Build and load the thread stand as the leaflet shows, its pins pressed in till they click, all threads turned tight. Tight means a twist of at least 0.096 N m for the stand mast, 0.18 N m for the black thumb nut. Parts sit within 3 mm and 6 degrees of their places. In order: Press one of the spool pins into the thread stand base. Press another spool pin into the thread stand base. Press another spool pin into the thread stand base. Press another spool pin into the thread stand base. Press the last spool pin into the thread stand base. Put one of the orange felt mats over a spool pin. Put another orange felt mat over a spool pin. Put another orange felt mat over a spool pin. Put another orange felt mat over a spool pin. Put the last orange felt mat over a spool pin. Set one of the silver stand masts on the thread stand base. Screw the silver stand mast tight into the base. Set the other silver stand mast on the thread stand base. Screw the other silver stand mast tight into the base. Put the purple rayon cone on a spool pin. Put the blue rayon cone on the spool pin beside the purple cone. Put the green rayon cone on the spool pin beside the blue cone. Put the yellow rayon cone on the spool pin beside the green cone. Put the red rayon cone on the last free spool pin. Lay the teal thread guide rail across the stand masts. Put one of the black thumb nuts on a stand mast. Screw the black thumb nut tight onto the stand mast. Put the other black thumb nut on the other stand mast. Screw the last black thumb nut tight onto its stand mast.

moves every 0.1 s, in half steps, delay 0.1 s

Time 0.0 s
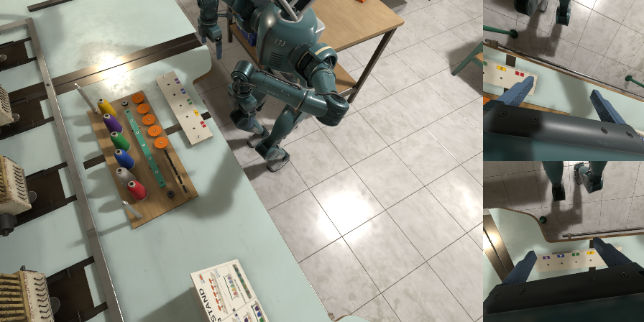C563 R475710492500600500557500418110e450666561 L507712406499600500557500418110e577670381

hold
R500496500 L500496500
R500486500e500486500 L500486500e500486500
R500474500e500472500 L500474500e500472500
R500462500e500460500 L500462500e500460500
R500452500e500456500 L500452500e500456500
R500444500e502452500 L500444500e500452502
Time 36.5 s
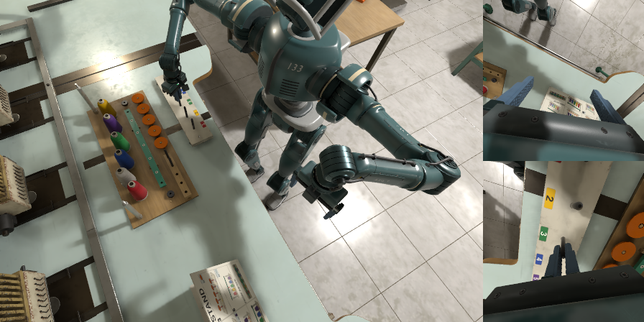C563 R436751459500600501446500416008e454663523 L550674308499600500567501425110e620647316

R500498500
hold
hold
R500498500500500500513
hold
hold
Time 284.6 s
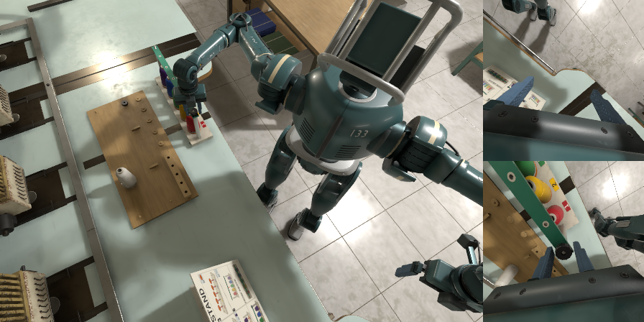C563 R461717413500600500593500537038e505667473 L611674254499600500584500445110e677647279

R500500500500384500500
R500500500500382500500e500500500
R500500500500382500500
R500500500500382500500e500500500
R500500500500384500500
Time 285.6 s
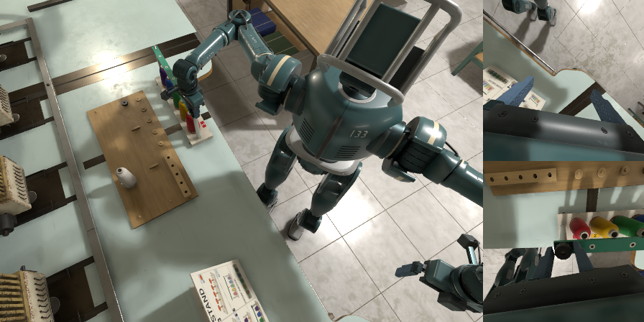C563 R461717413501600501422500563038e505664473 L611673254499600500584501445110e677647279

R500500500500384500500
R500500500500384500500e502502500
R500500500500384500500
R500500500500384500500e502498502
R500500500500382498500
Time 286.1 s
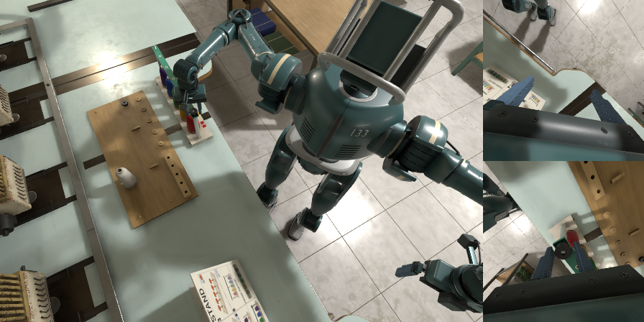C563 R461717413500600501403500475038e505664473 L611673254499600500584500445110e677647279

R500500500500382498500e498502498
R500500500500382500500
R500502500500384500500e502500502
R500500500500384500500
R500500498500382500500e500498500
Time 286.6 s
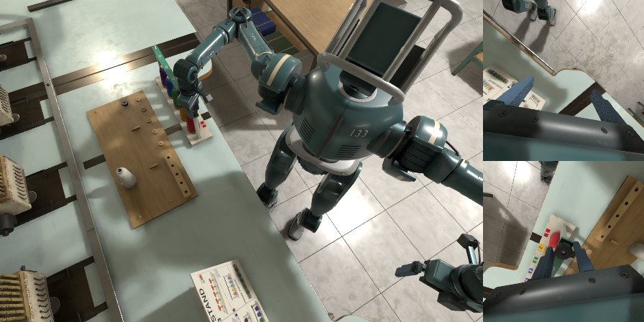C563 R461717413500600501483501402038e505663473 L611674254499600500584501445110e677647279

R500500500500382500500
R500500500500382500500e500498500
R500500500500408500500
R500500500500452500500
hold
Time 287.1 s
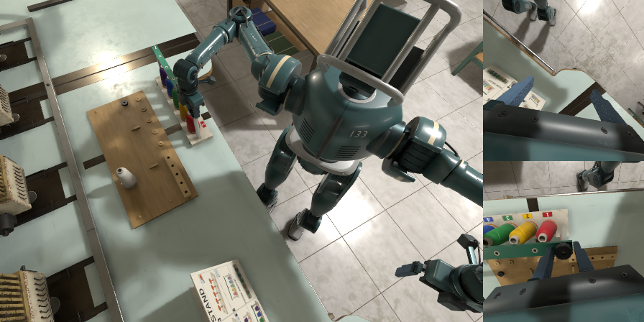C563 R461717413500600500568500427038e505662473 L611674254499600500584500445110e676648279

hold
R500500500500502500493
hold
R500500500500500500493
R500500500500500500493
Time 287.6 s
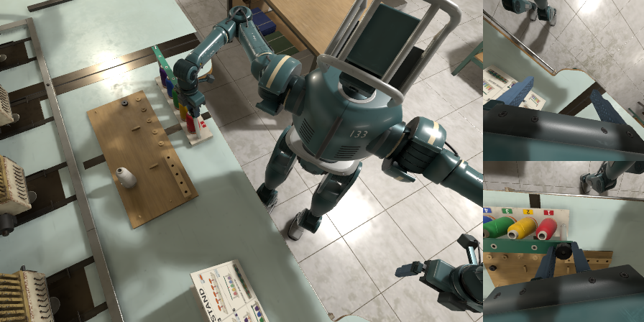C563 R461717413500600500570500428030e506662473 L611674254499600500584500445110e676648279

hold
hold
R500500500500522500493e500504500
R500500500500564500504e500506500
R500500500500596500500
R500500500500606500500e502504502
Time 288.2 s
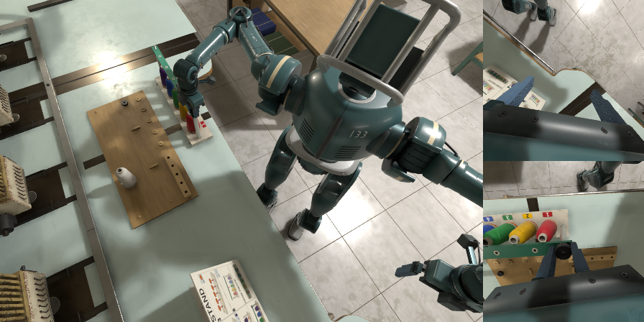C563 R461717413500600500546500411029e506662473 L611674254499600500584500445110e676648279

R500500500500606500500
R500500500500608500500e500504500
R500500500500608500500e500504500
R500500500500610500500e500508500
R500500500500610500500
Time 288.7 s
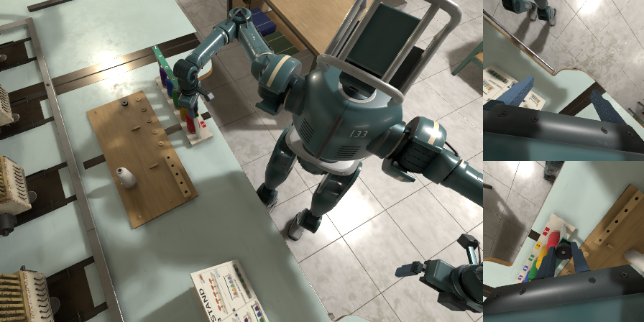C563 R461717413500600501455501411029e505663473 L611673254499600500584500445110e677647279

R500500500500608500500e498502498
R500500500500608500500e500506500
R500500500500608500500
R500500500500608500500e500504500
R500500500500608500500
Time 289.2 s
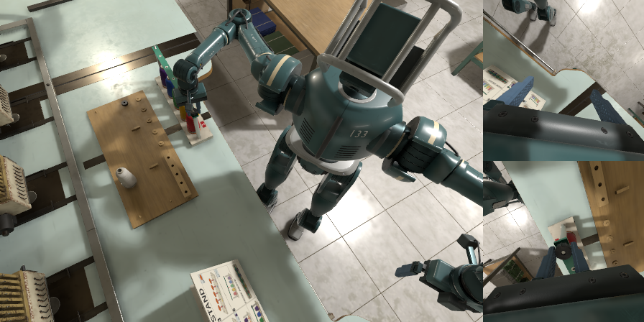C563 R461717414500600501401500486029e505664473 L611674254499600500584501445110e676647279

R500500498500604500500e500508500
R500500498500594500500
R498500498500586500500
R498500498500584500500e500502502
R498500500500584500500
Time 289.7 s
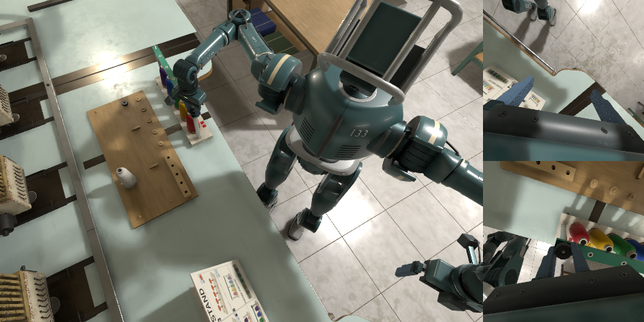C563 R461717413501600501419500559029e505664473 L611674254499600500584500445110e677647279

R500500502500584500500e502510500
R500500502500582500500
R500500500500582502500e502504500
R498500500500586500500
R500500500500586500500e500508498
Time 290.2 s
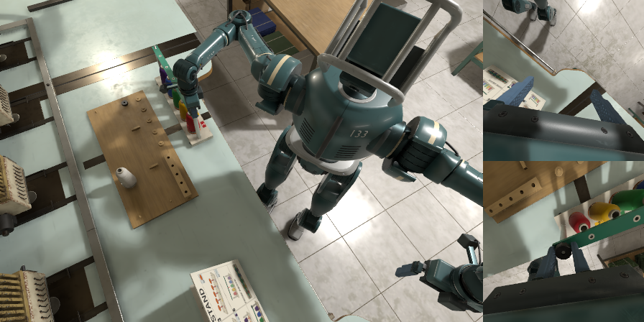C563 R461717413500600501485499599030e505665473 L611674254499600500584501445110e676647279

R500500502500566500500
R500500500500534500500
R500500500500512500500
hold
R500500500500504500504
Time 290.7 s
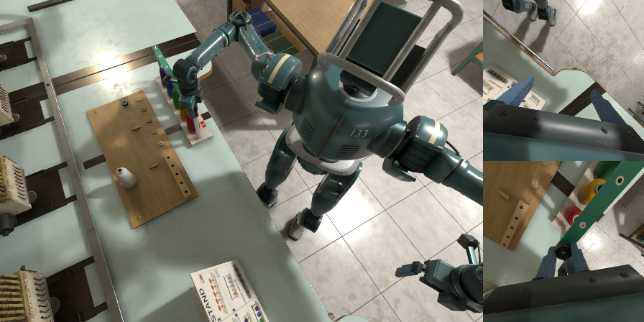C563 R461717413500600500521500598028e505666473 L611674254499600500584500445110e677647279

R500500500500502500513
hold
hold
hold
R500496500
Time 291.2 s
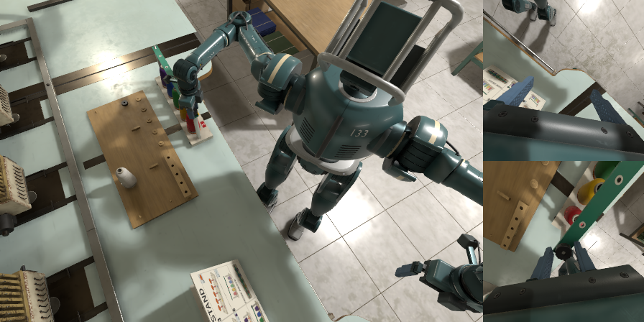C563 R461717413500600500522500597041e505666473 L611674254499600500584501445110e677647279

R500488500
R500476500
R500466500
R500466500
R500472500
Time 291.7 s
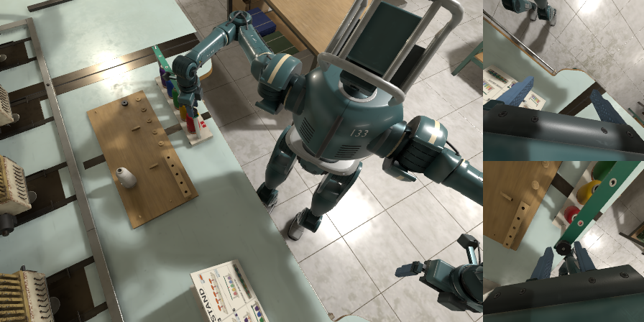C563 R461712413500600500523500597041e505665473 L611674254499600500584500445110e677647279

R500482500
hold
hold
hold
B499499500
B497495500
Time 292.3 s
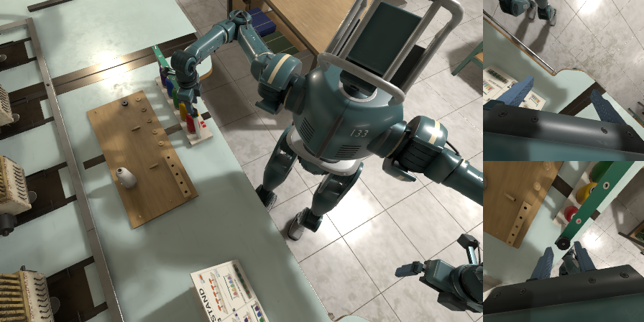C563 R461709413500600500523499597041e504665473 L611674254499600500584500445110e677647279

B495490500
B492485500
B489481500
B487476500
B485472500
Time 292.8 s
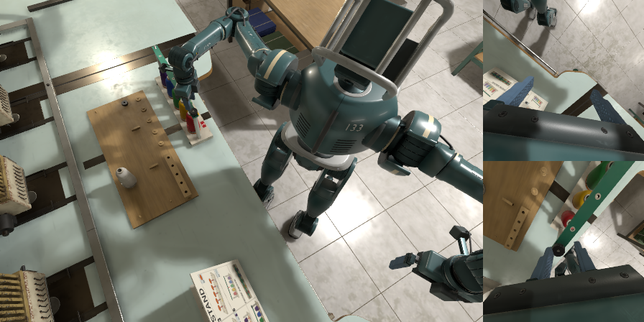C563 R458709420500600501523499597041e500665481 L608674261499600500584501445110e672647288

B483469500
B481466500
B479464501
B478462501
B478461500
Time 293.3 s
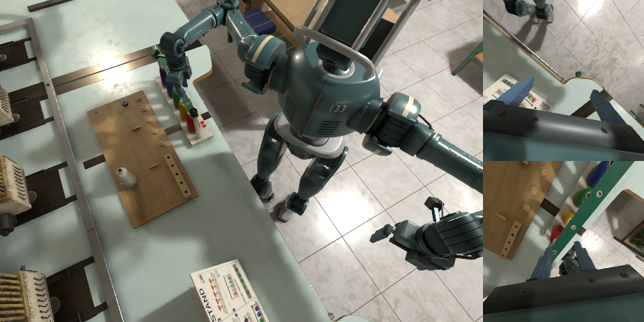C563 R448709437500600501522499597041e490665499 L599674278499600500584501446110e663647306

B479461500
B479461500
B480462500
B480464500
B482467500
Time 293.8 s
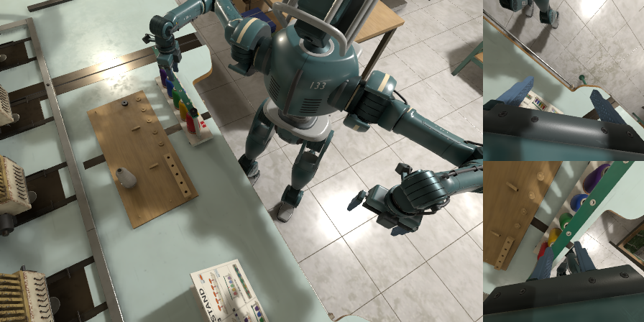C563 R437709458500600500522500597041e480665519 L588674299499600500584500445110e652647326

B483471500
B485474500
B488478500
B491482500
B493487500
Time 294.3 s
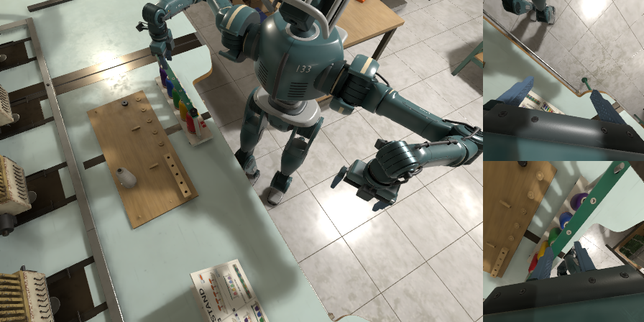C563 R430709472500600500522500597041e473665532 L580673313499600500584500446110e645647339

B495493501
hold
hold
hold
hold
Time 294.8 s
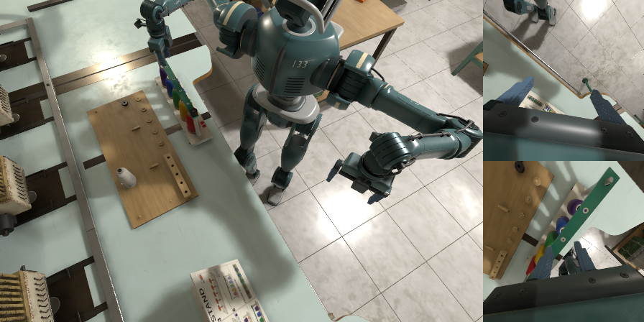C563 R429709474500600500522499597041e472665533 L579674315499600500584501446110e645647341

hold
hold
hold
R496500498500494500503
R490502499500488500500
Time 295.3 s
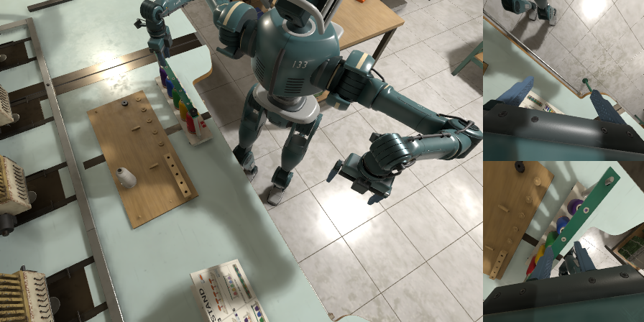C563 R429709474500600500522499598041e472665533 L579674315499600500584501446110e645647341

R484504499500480500500
R480504497500472500500
R476506495500466500500
R474508495500462500500
R472508498500460500500e482502493
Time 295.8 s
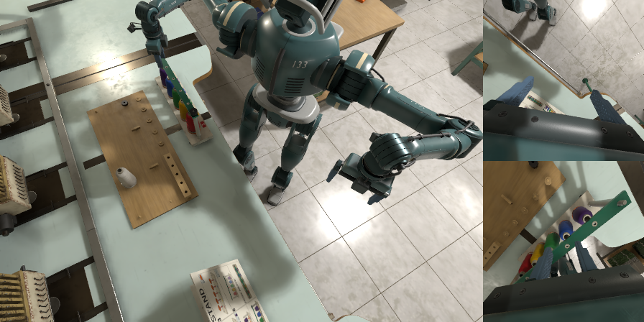C563 R424710473500600500499500600044e468664532 L579674315499600500584501446110e645647341

R472510496500460500500e479506491
R472512496500460500500
R472514496500460502500
R470516496500460502500
R468520494500460500500
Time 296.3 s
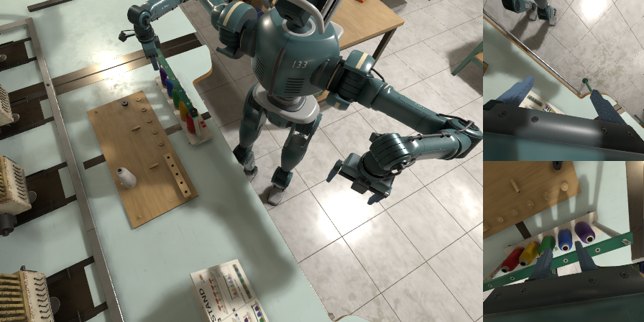C563 R416713472500600501463500593044e463664530 L579674315499600500584500446110e645647341

R468522494500460500500
R468524496500460500500e479502489
R470526496500460500500e481508489
R470528496500458500500
R470528494500460502500
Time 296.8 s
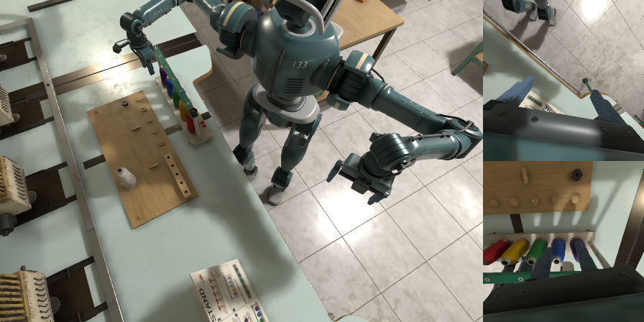C563 R407720471501600501430500571044e456664526 L579673315499600500584501446110e645646341

R472530496500460502500
R472528496500460500500
R470528496500460500500
R470528496498460500500
R472528496500460500500e479506483
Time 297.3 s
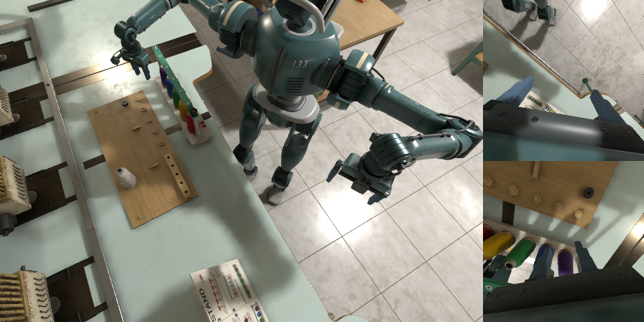C563 R400728470501600501409500542044e451662522 L579674315499600500584501446110e645647341

R472528496500460500500
R470528494500460502500
R470528496500460502500
R470528496500460500500
R472528496500460500500
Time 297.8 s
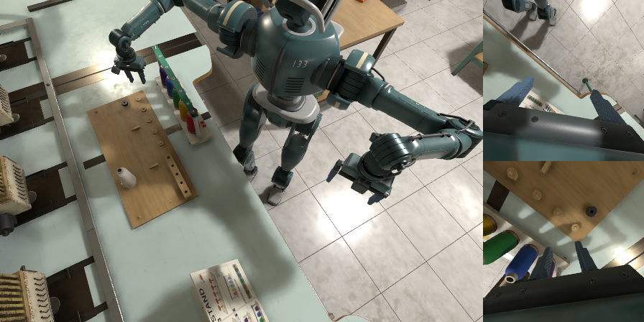C563 R392735468500600501400500507044e445662517 L579674315499600500584501446110e645647341

R472528496500460500500
R472528496500460500500
R470528496500460500500
R470528496500460500500
R470528496498460500500
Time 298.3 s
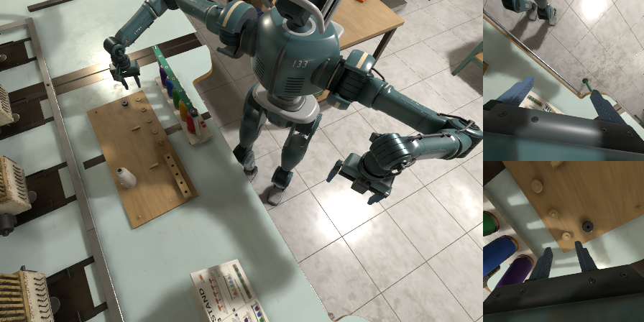C563 R384743467501600501404501471044e438661510 L579674315499600500584501446110e645647341

R470530496500460500500
R470528496500460502500
R470528496500458502500
R470528496500458500500
R472528496500460500500
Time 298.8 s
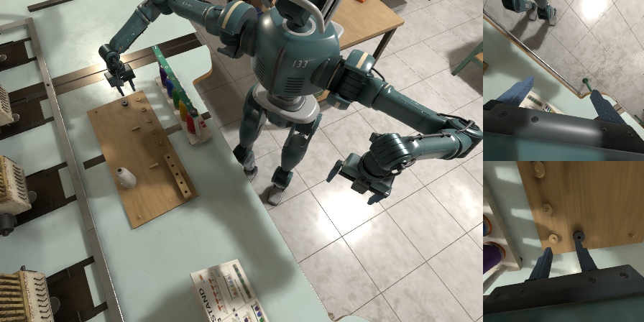C563 R377749466500600501419501441044e434661504 L579674315499600500584501446110e645647341

R472528496500462500500
R474526497500464500500
R476522495500468500500
R482516497500476502500
R488510499500484502500
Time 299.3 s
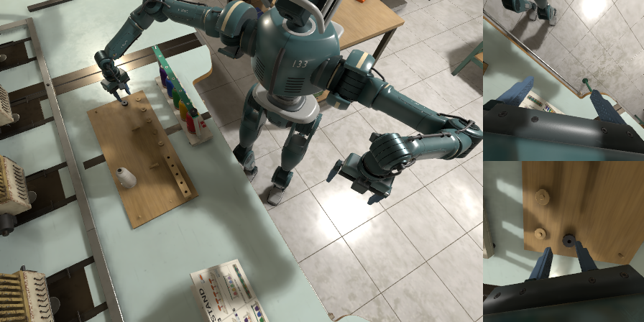C563 R370756465500600501443501418044e428663493 L579674315499600500584500446110e645647341

hold
R498502498
R500502500500500500500
R500500500
R500502500
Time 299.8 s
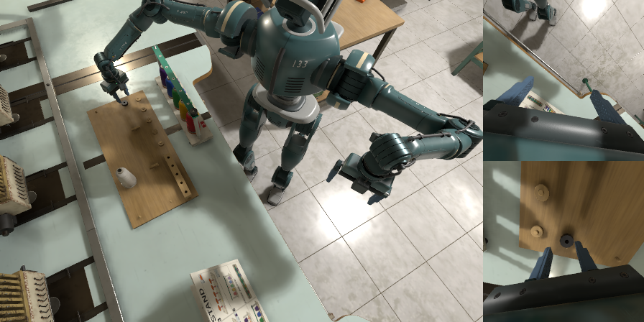C563 R370757465500600501445501416044e427663492 L579674315499600500584501446110e645647341

R498516492
R497532486
R497540488
R500538494
R500524498
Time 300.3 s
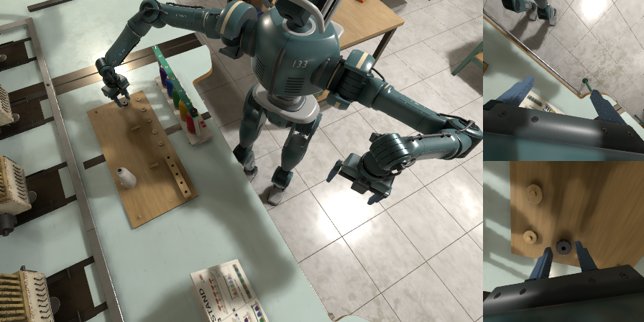C563 R369764463500600501445501416044e425666486 L579674315499600500584500446110e645647341

hold
R500500500
R500500502500500500496
hold
R500500500500500500496
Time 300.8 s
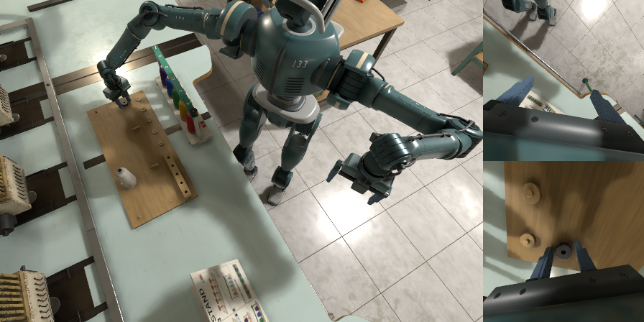C563 R369765463500600501445501416040e425666486 L579674315499600500584500446110e645647341

R500500498500500500496
R500500500500500500496
R500500500500500500496
R500500500500500500496
R500500500500500500496
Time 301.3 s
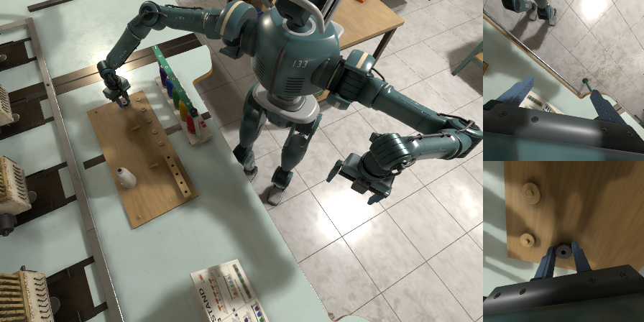C563 R369765463500600501445501416029e425666486 L579674315499600500584500446110e645647341

R500500500500500500496
hold
R500498500500500500496
R500486500
R500474500
R500468500500500500505
R500472500
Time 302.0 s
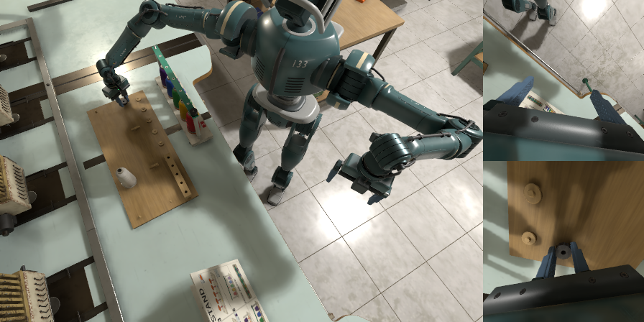C563 R369763463500600501445501416028e425665487 L579674315499600500584500446110e645647341

R500484500
R500494500
hold
hold
R508490508
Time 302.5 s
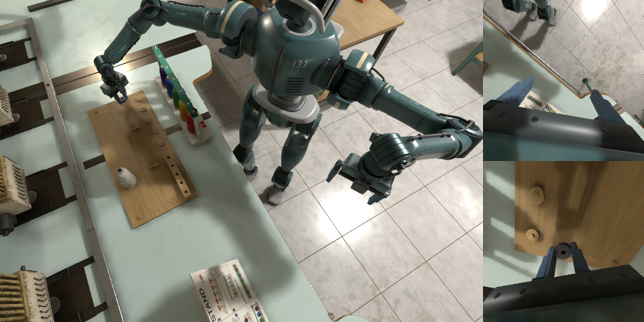C563 R369759463500600501445501416028e426664490 L579674315499600500584500446110e645647341

R517476515
R528458526
R538446534
R549432543
R555424549e567500588
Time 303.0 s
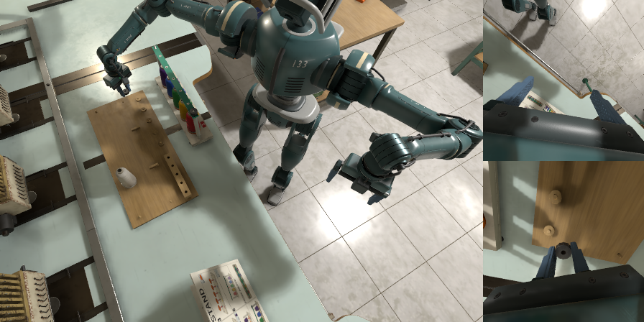C563 R377748470500600501445501416028e435661505 L579674315499600500584500446110e645647341

R555420553
R557420553
R557420553500500498500
R557420553
R557420553e571498548
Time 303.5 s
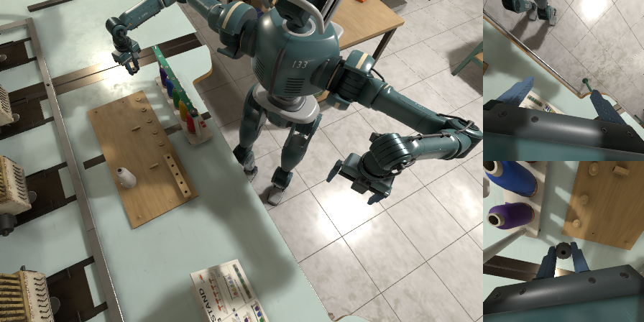C563 R390729482499600501445500416028e449661521 L579674315499600500584500446110e645647341

R557420553e569500542
R557420551e566498536
R557426551
R555454551
R553484549
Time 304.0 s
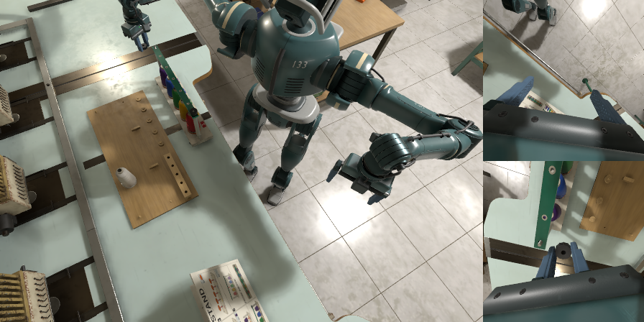C563 R406708497500600501445501417028e471659533 L579674315499600500584501446110e645647341

R540506540
R528512526e535506512
R513510511e516508503
hold
hold
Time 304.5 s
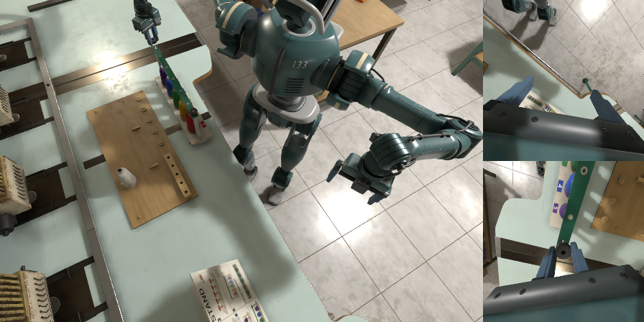C563 R412710503500600501445501416028e479660536 L579674315499600500584500446110e645647341

hold
R500500500
R500502500
R500510502
R500518502
R498520502
R498516500
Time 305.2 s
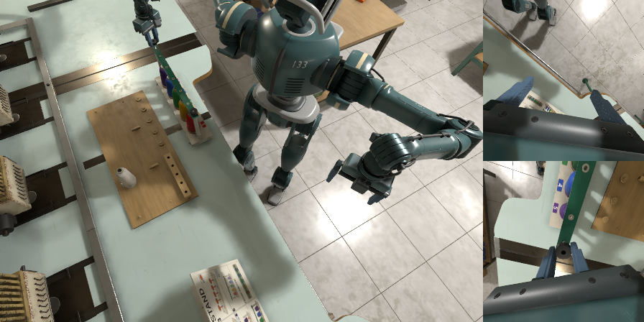C563 R412712504500600501445501417028e479660536 L579674315499600500584501446110e645647341

R500514498
R500512498
R500508500
hold
hold
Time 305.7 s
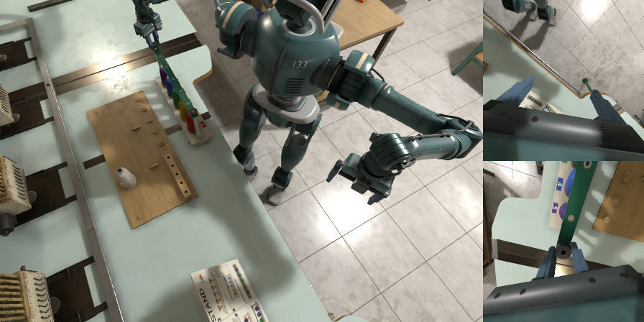C563 R412715503500600501445501416028e479661536 L579674315499600500584501446110e645647341

hold
R500506500
R500512500500506500500
R500510500500546500500e500506500
R500504502500588500500e502512500
R500502502500612500500
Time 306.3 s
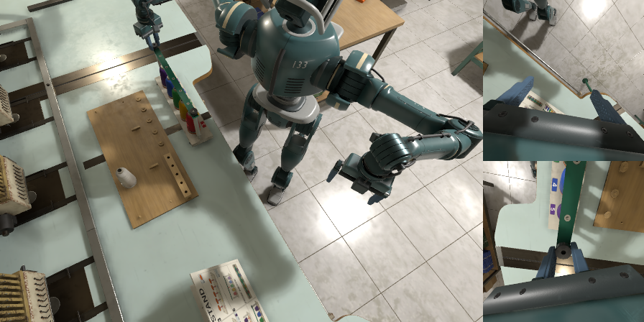C563 R412716503500600501423501437028e479662536 L579674315499600500584501446110e645647341

R500502502500616500500e500500500
R500502502500616500500e500502500
R500502500500616500500e500506500
R500502502500616500500e502508500
R500502502500616500500
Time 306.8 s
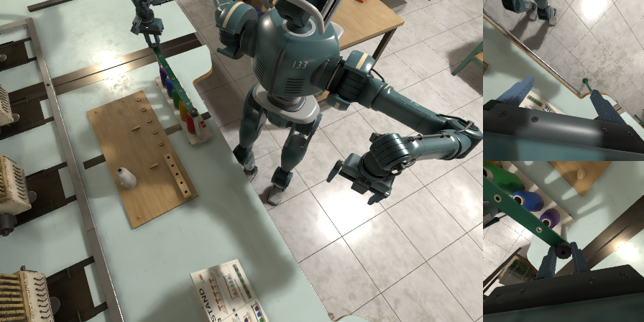C563 R412716503500600501406500534028e479663536 L579674315499600500584501446110e645647341

R500502502500618500500e500502500
R500502502500618500500
R500502502500616500500e502510500
R500502502500616500500
R500502502502616500500e500506500
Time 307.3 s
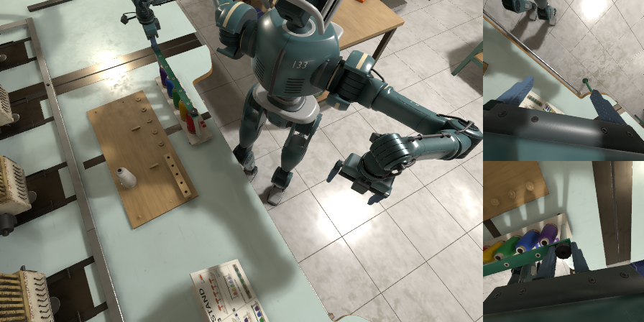C563 R412716503500600500481500598028e479664536 L579673315499600500584501446110e645647341

R500502502502618500500
R500502502500618500500e502510500
R500502502500618500500
R500502502500616500500e502508500
R500502502500616500500
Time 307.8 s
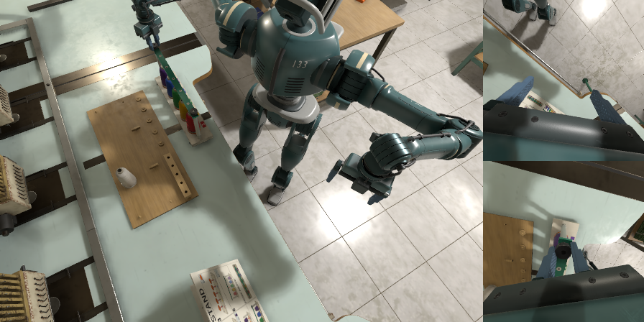C563 R412716503500600500575500567028e479665536 L579674315499600500584501446110e645647341

R500502502500616500500e500504500
R500502502500616500500e502510500
R500502502500616500500
R500502502500618500500e502508500
R500502502500616500500
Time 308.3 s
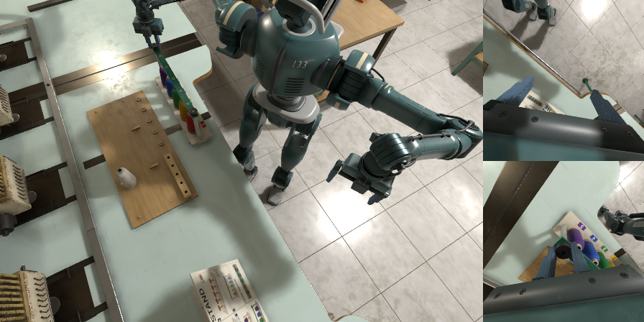C563 R412716503500600501595500470028e479667535 L579674315499600500584501446110e645647341

R500502502500610500500e502510500
R500502502500570500500
R500502502500528500500
hold
hold
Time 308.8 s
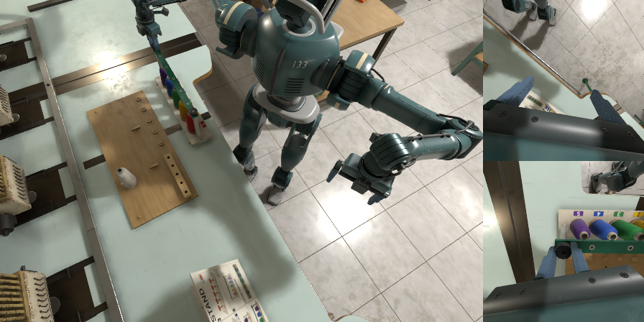C563 R412717503500600501568500426028e479668535 L579674315499600500584501446110e645647341

R500502502500500500510
hold
hold
hold
R500500500500492500500
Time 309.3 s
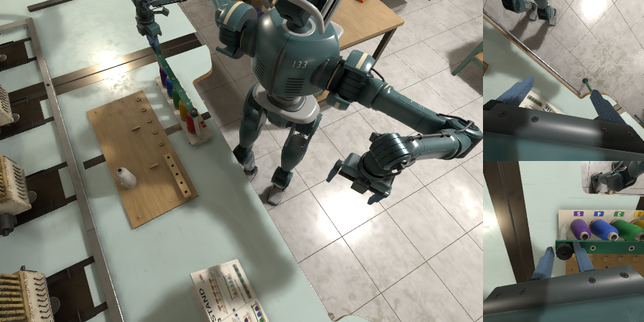C563 R412717504500600501567500426038e479668535 L579674315499600500584500446110e645647341

R500500500500454500500
R500500500500410500500e498492500
R500500500500386500500
R500500500500382500500e500496500
R500500500500384500500
